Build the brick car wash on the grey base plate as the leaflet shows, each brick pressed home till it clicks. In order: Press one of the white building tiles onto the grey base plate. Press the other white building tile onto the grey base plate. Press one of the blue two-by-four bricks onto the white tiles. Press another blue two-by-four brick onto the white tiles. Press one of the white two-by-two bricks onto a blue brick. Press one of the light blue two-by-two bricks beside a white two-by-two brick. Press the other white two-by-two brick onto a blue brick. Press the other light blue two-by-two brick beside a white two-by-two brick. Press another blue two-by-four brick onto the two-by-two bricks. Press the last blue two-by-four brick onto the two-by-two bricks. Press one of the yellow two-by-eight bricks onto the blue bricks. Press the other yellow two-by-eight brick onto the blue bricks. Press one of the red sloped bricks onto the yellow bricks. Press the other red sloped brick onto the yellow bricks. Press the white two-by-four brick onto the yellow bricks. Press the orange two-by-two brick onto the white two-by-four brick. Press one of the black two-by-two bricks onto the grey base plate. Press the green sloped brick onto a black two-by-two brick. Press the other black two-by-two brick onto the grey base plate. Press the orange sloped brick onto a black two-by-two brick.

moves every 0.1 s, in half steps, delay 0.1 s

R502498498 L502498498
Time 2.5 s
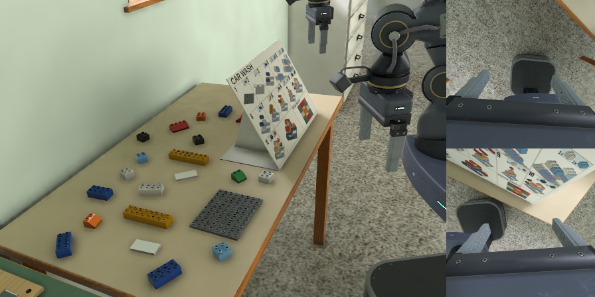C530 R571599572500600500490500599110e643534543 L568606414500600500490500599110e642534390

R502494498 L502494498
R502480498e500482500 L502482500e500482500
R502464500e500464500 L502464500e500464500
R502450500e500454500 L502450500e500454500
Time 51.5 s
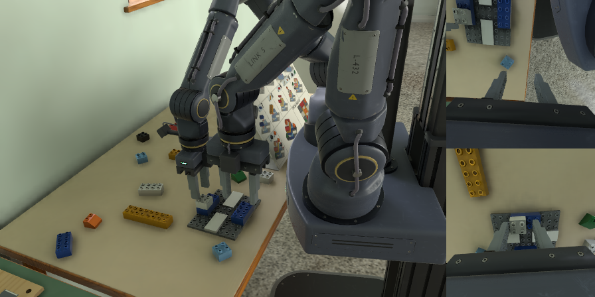C530 R475647456500600500538500593042e510533501 L502627413500600500589500455049e544513375

R428484596500466500500
R428494598500464500500
R429500594500466500500
R428504596500466500500
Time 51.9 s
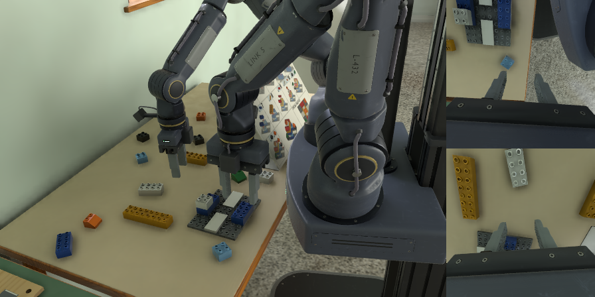C530 R460644475501600500514500599049e507538516 L502627413500600500589500455049e544513375

R426506598502464502500e480542559
R429510594502466502500
R428514596500466500500
R431516593500466500500
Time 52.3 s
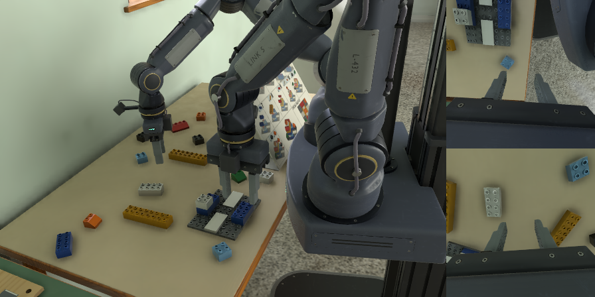C530 R444646495501600500489500599049e503547527 L502627413500600500589500455049e543513375

R432518591500468502500
R437522584500470502500
R450526568502474502500
R464526548502482502500
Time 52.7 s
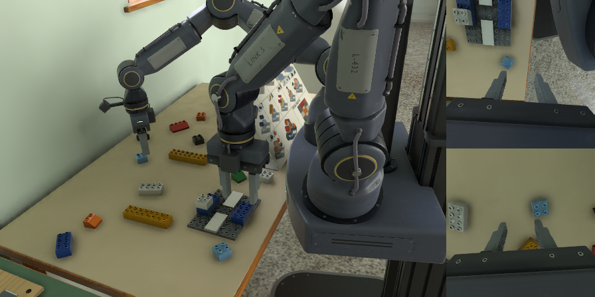C530 R430650514501600500467501594049e498560533 L502627413500600500589500455049e544513375

R478524528502490500500
R492518511500496500500
R500510502
hold
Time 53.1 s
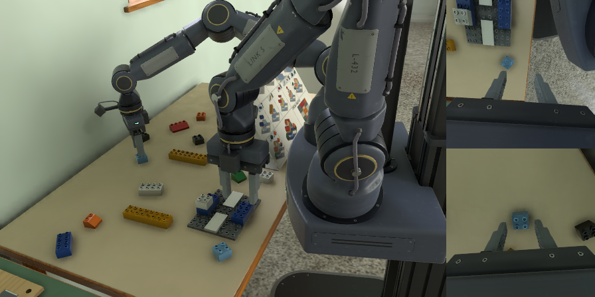C530 R426655519500600500461500592049e496565533 L502627413500600500589500455049e544513375

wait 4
R502498498
hold
hold
hold
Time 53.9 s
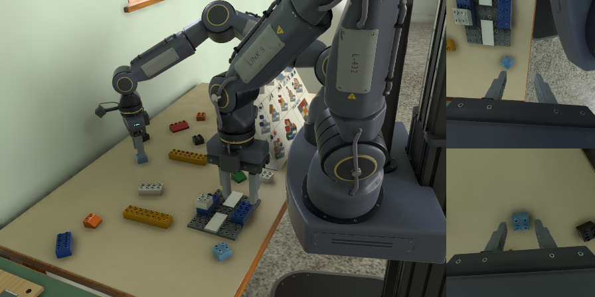C530 R426655519500600500461500592049e496564533 L502627413500600500589500455049e544513375

R502514500
R504528501
R504530501
R502522500
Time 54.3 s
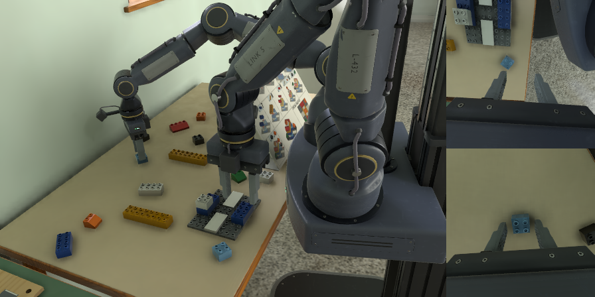C530 R427660519500600500461500592049e496567533 L502627413500600500589500455049e543513375

R502512500
R502506500500500502460
R502502500500500502460
R502498500500500500460
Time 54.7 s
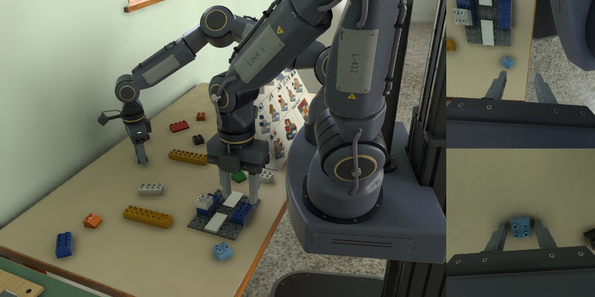C530 R427662519500600500461500592045e495568533 L502627413500600500589500455049e544513375

R502498500500500500460
R500498498500500500469
hold
R503496496500498500500
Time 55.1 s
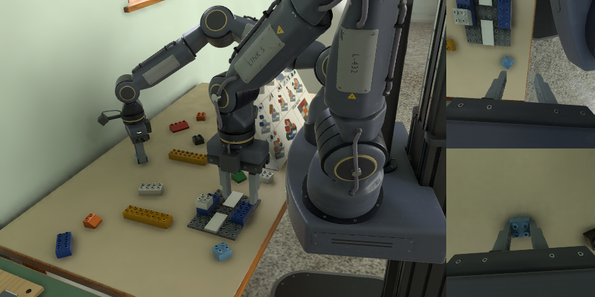C530 R426662519500600500461500592031e495568533 L502627413500600500589500455049e544513375

R514486489500496500500
R527474475500492500500
R546468452500484500500
R564468431500478500500
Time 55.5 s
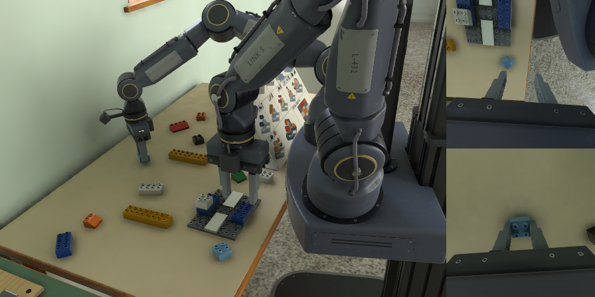C530 R432658514500600500455500589031e498561533 L502627413500600500589500455049e544513375

R579468417500472500500e526440493
R584472412500470500500e525448488
R584476410500470500500e522454482
R584478410500472498500
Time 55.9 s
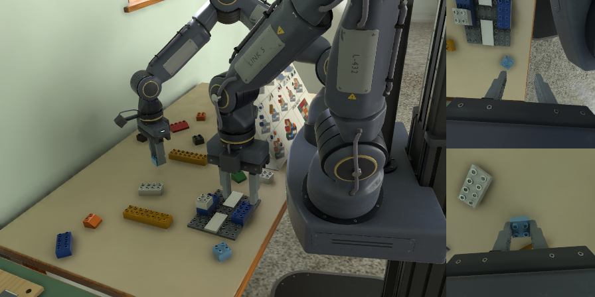C530 R448652496499600500437499578031e503549530 L502627413500600500589500455049e544513375

R589480409500470498500
R587484409500470498500
R587488409498470500500
R587490409498470500500
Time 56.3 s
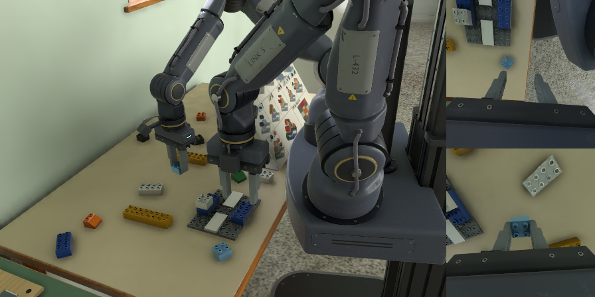C530 R466649477500600500422499563031e506541523 L502627413500600500589500455049e544513375

R584494414500472500500
R574500423500476500500
R556508442500480498500
R541514459498486498500
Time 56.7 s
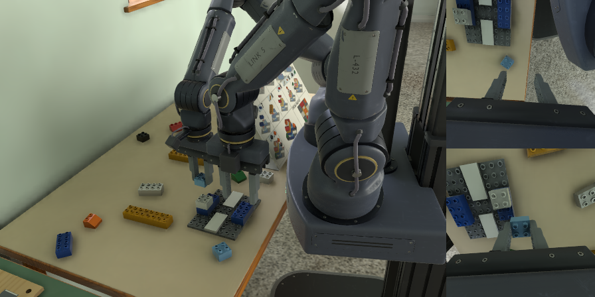C530 R481649461500600501412499547031e506538513 L502627413500600500589500455049e544513375

R522516480e488512488
R509514494500498500500e489510496
R502508500
hold
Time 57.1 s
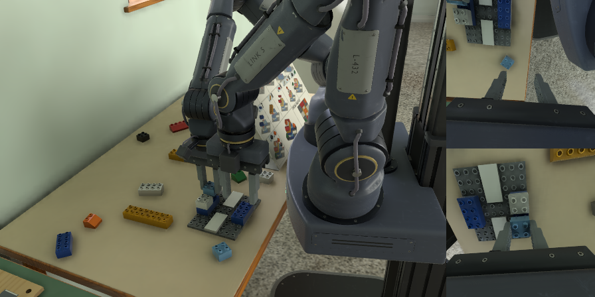C530 R484652458500600501411500545031e504540511 L502627413500600500589500455049e543513375

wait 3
R502500502
hold
R502500502
hold
hold
R498504498
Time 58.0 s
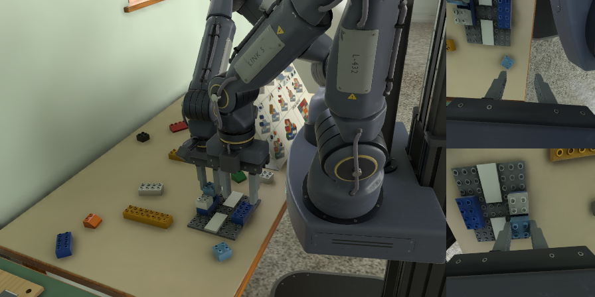C530 R484652458500600501411500545031e504540511 L502627413500600500589500455049e543513375

R497510493
R497512493
R501512496
R503506496
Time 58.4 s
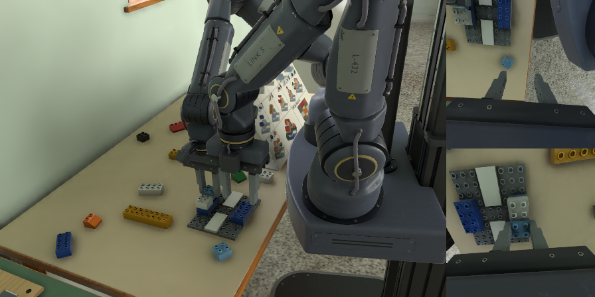C530 R483655457500600501411500545031e503541509 L502627413500600500589500455049e543513375

R505504497
R500504500
R495502503
R500502502
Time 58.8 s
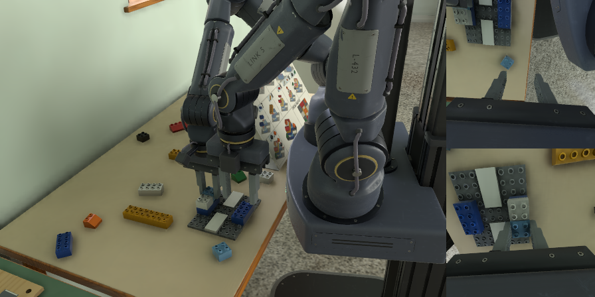C530 R483655457500600501411500545031e503542509 L502627413500600500589500455049e543513375

R506502499
R506506499
R504512501
R502516502
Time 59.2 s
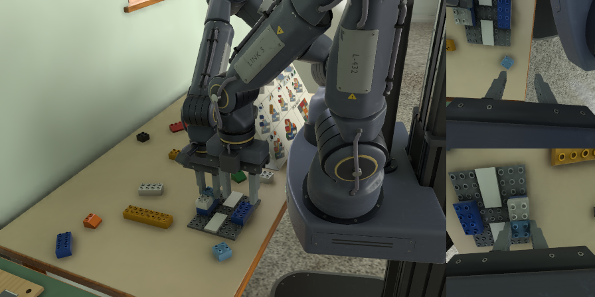C530 R483655456500600501411500545031e503542508 L502627413500600500589500455049e543513375

R502516502
hold
hold
R502510502
R502504502
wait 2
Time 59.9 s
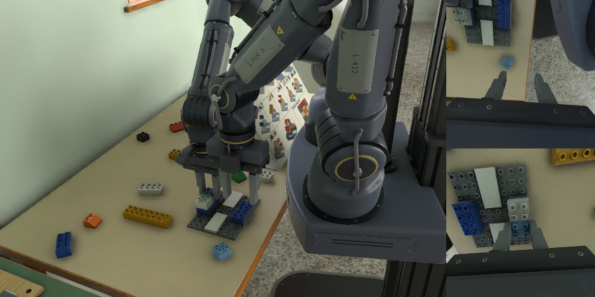C530 R483656456500600500411500545031e503542509 L502627413500600500589500455049e543513375

R502498500500500500500
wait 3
R502498500500500500511
hold
hold
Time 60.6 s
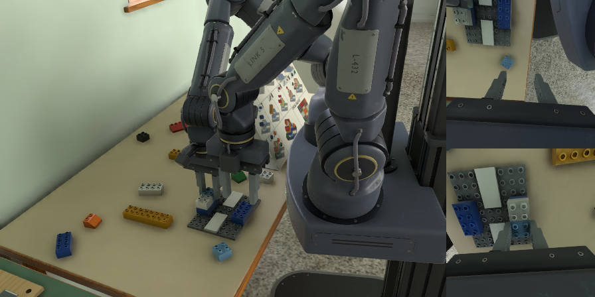C530 R483656456500600500411500545031e503542509 L502627413500600500589500455049e543513375

hold
hold
hold
L502500502
R501484506500502500500 L507496518500490500500
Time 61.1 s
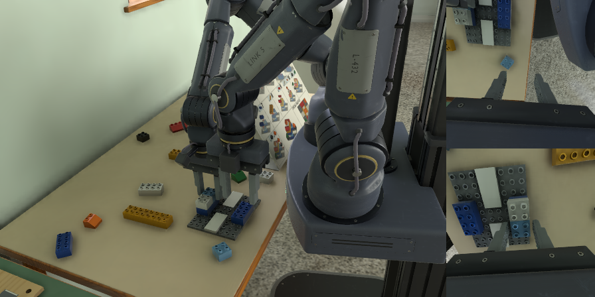C530 R483655456500600500411500545042e503542509 L502627413500600500589500455049e543513375

R498464512500504500500 L511492539500476500500
R490444533500510500500 L520500567500460500500
R481434555500516500539 L525514590500446500500
R474438581500522500500 L529526605500436500500e405506561
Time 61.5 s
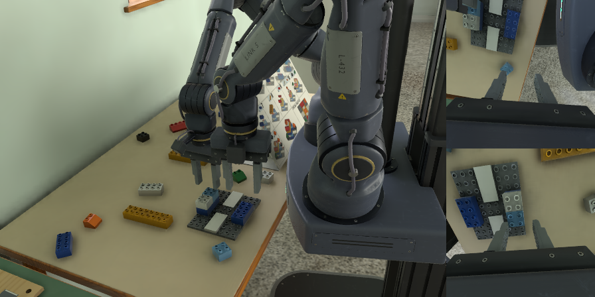C530 R481645463500600500414500551042e508536516 L506627425500600499598500480049e534514378

R472454592500526500500 L530532608502434500500
R471464606500532500500 L533538612502430500500
R471474617500536500500 L533544616502428500500
R475482621500536500500 L532548618500426500500
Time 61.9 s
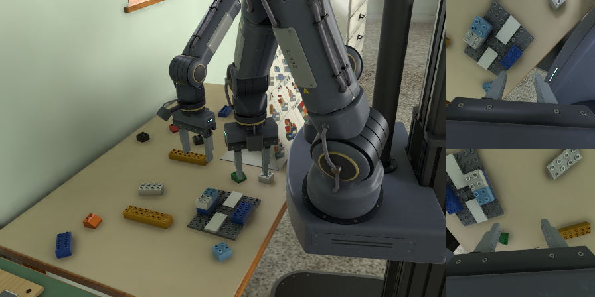C530 R474637484500600500427500568081e518531529 L511635449500600499596501528049e517516400

R477490628502538500500 L534552621502424500500
R484496627502538500500 L533552614502428500500
R490500626500540500500e533502549 L531554606502434500500
R496504626500538500500e532506547 L524552586502444500500
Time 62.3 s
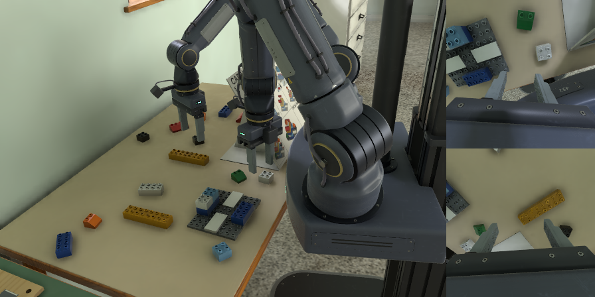C530 R470636511500600500449500586081e526530540 L518647473500600499569501572049e515522432

R502508627502538500500e531506541 L517546562502460500500
R508510626502540500500 L509536536502476500500
R513512625500540500500 L503524515
R519516624500538500500 L502512502502496498500
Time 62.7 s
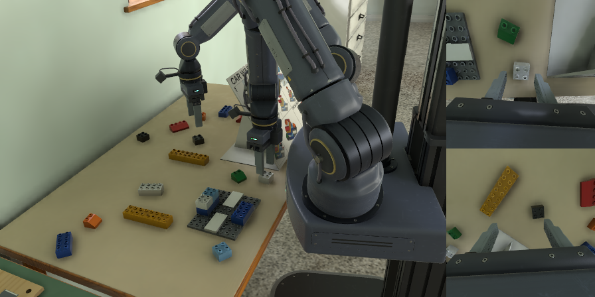C530 R471639538500600499476501597081e533532548 L521655482500600499553501585049e518527445

R527518625502538500500 L500504498
R532518618502538500500
R536520619502538500500
R542526620500538500500
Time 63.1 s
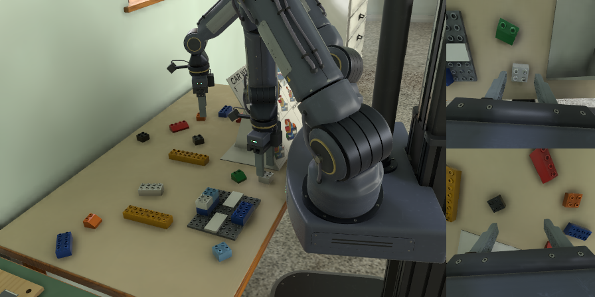C530 R478643565500600500504500600081e537534554 L520655482500600500553500585049e517528445

R545528615500536500500
R550528611502536500500
R552530602502532500500
R545528584502528500500e518530536
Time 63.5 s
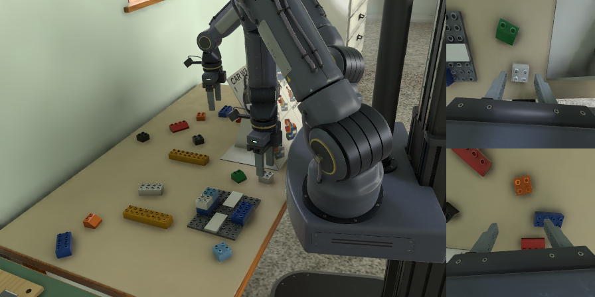C530 R487649588500600500529500596081e541539561 L520655482500600500553500585049e517528445

R535528562500520500500e512528531
R523524537500512500500
R510518514
R502510502502502500500
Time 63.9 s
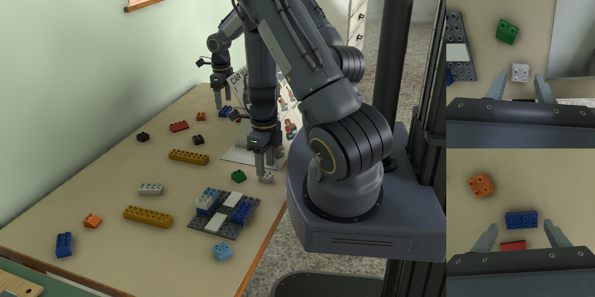C530 R492655597500600499538500592081e542544566 L520655482500600500553500585049e517528446

R500504498
hold
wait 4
R501496496 L501500496
R501496494
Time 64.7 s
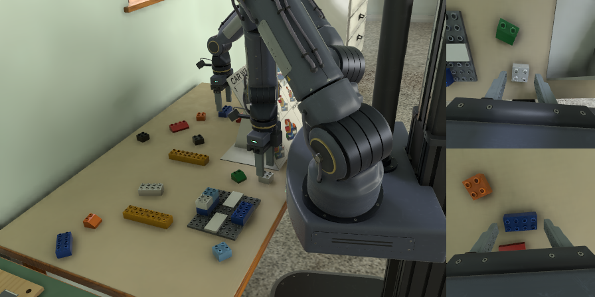C530 R492656597500600500539500592081e542544566 L520655482500600500553500585049e517528446

hold
hold
hold
L502514498500502502500
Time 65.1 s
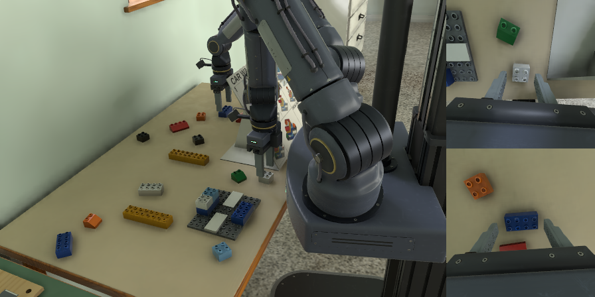C530 R492655597500600500539500592081e542544566 L520656482500600500553500585049e517528445

L505526497
L505528497
L502520498
L500514498
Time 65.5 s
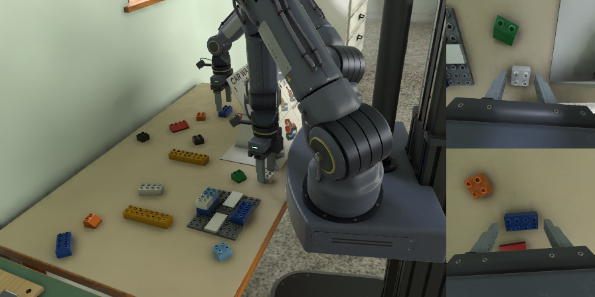C530 R492656597500600500539500592081e542544566 L521661482500600499553501585049e518531450

hold
L500502498
hold
L502500498502500500460
L502498498502500500460
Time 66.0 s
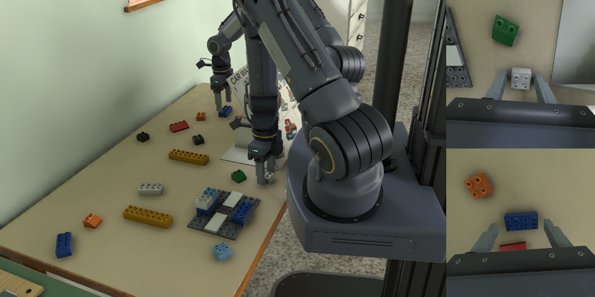C530 R492656597500600500539500592081e542544566 L521662482500600500553500585049e518531451

L500498498500500500460
hold
L502500498500500500461
hold
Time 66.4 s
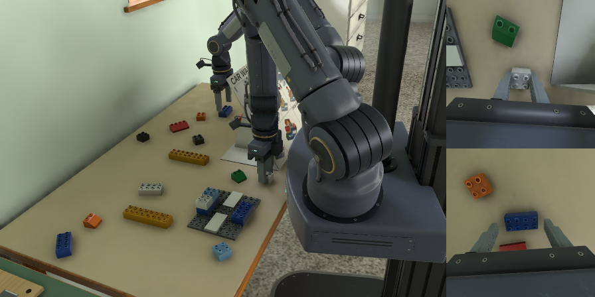C530 R492656597500600500539500592081e542544566 L521662482500600500553500585031e518531451

L500492492
L493478482
L484466464500498500500
L474462442500496500500
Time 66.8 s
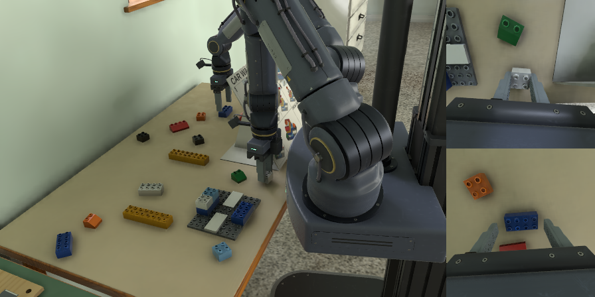C530 R492656597500600500539500592081e542544566 L519658478500600500553500585031e517528446

L467462420500494500500
L462466411500494500500
L457470404500494500500
L458476402500494500500
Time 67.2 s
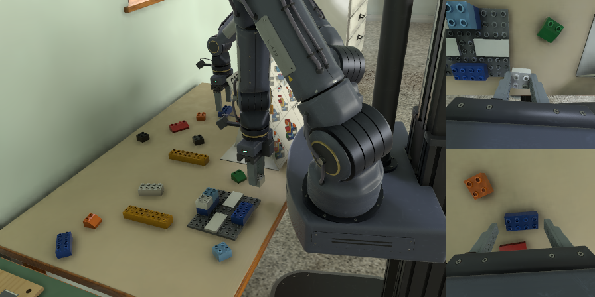C530 R492656597500600500539500592081e542544566 L511651461500600501549500587031e514521428

L458482402498492500500
L461490409498494500500
L467502426500496500500
L478514447500496502500
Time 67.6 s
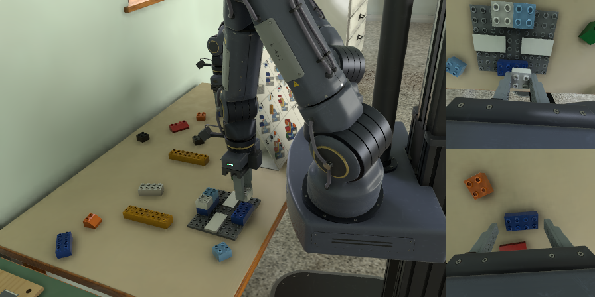C530 R492655597500600500539500592081e542544566 L503649443500600501546499589031e511518412

L488518469
L494516487
L499510496
hold
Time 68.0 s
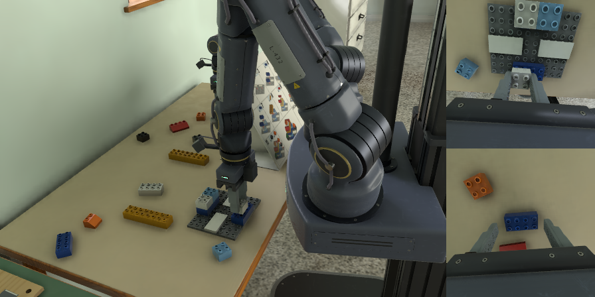C530 R492656597500600500539500592081e542544566 L501652439500600500545500589031e509520414

hold
hold
L502502498
L502506498
L500510498
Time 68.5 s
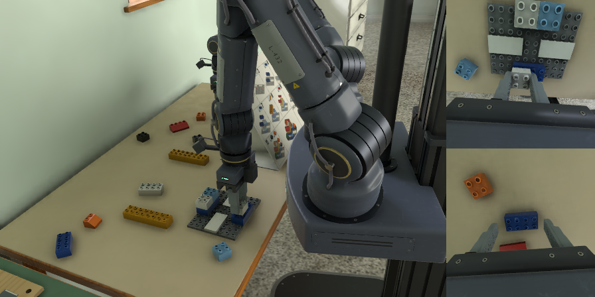C530 R492655597500600500539500592081e542544566 L501653439500600500545500589031e509520415

L500512498
L503508494
L505502495
L504500499
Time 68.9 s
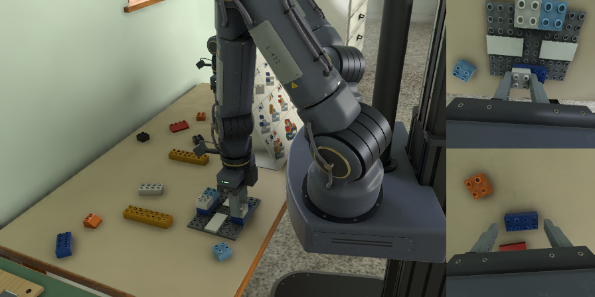C530 R492656597500600500539500592081e542544566 L501655438500600500545500589031e508521417

L501500504
L498500502
L497502495
L499506494
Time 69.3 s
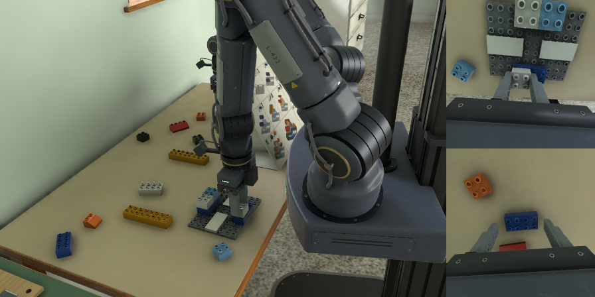C530 R492656597500600500539500592081e542544566 L501655439500600500545500589031e508521417

L501510496
L502514498
L502516498
hold
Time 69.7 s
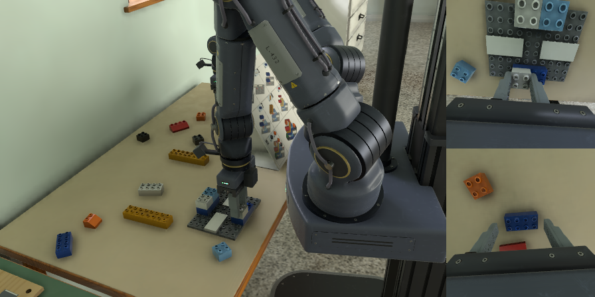C530 R492655597500600500539500592081e542544566 L501655439499600500545500589031e507522418

hold
L503508496
L503502496
hold
hold
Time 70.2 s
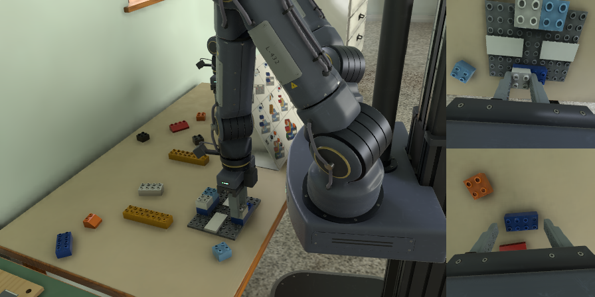C530 R492656597500600500539500592081e542544566 L501655439500600500545500589031e507522418

hold
hold
L502500498
hold
hold
hold
L500500498500500500511
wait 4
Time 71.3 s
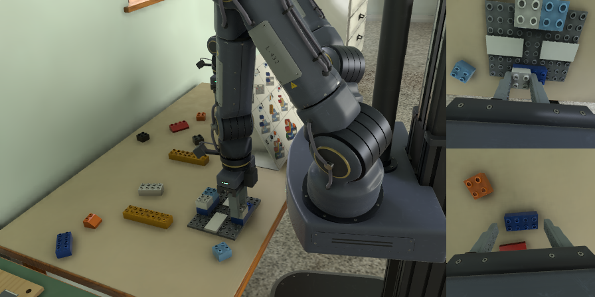C530 R492655597500600500539500592081e542544566 L501656439500600500545500589041e507522418

hold
L502492498
L503476496
L498462487500506500500
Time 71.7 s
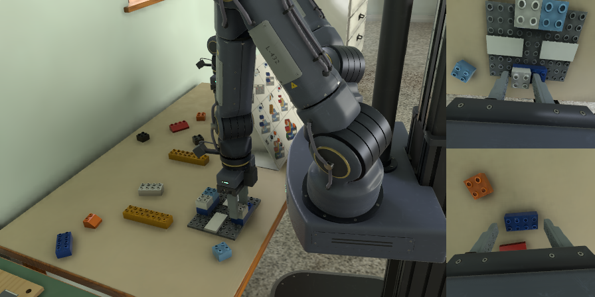C530 R492656597500600500539500592081e542544566 L501654439500600500545500589042e509520415

L488454465500520500500
L477462441500536500507
L468484421500548500500
L466506414500554500500
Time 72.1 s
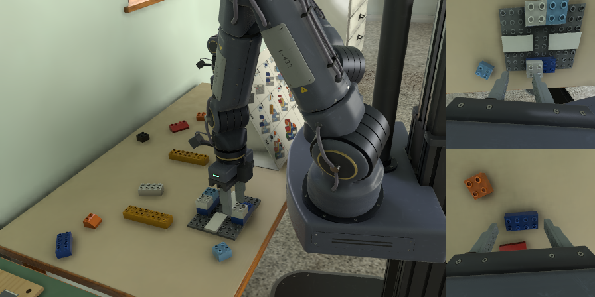C530 R492655597500600500539500592081e542544566 L497646428500600500564500577042e512518397

L467522416500554500500
L471530427500546500500
L481532451500530500500
L489528471500518500500
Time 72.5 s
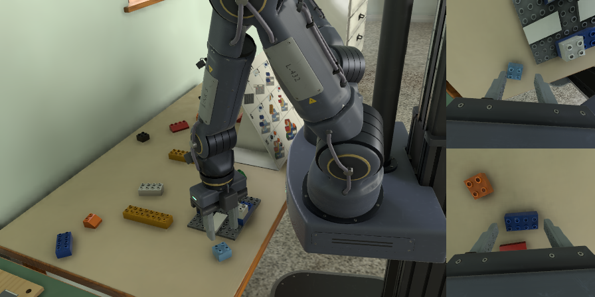C530 R492655597500600500539500592081e542544566 L491652414500600501585499553049e508522387

L496520487
L499512496
hold
L502500500
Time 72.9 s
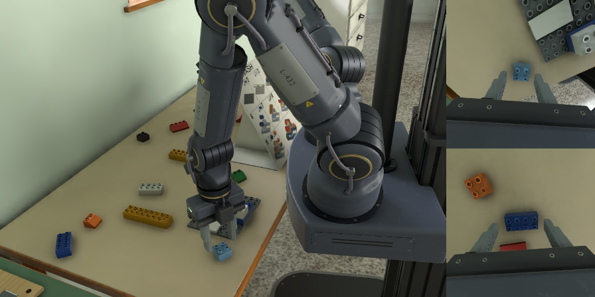C530 R492655597500600500539500592081e542544566 L490655412500600500587499550049e505524388

hold
hold
L502514498
L504528499
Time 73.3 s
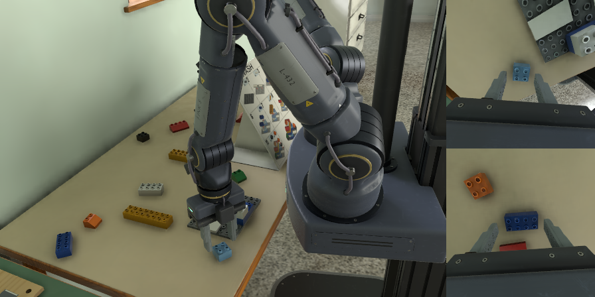C530 R492655597500600500539500592081e542544566 L490656412500600500587500550049e504524389

L504530499
L502520498500502502500
L500514498
L500508498500500500460
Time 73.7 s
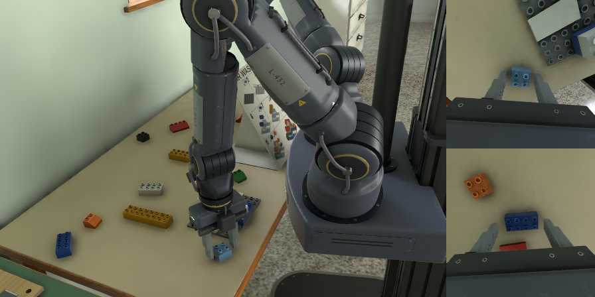C530 R492655597500600500539500592081e542544566 L490661412500600500587500549049e499527395

L500502498500500500460
L502500498500500500460
hold
L502500500500500500461
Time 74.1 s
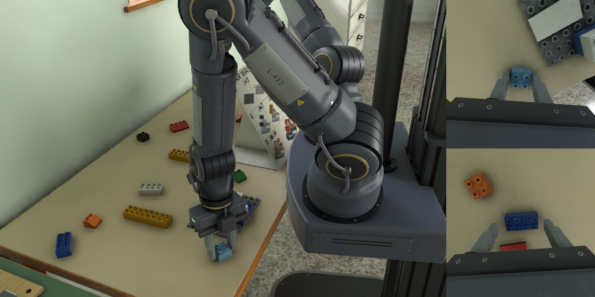C530 R492655597500600500539500592081e542544566 L490662412500600500587500550031e498527396

hold
L500496498
L504480503500504500500
L508464512500510500500
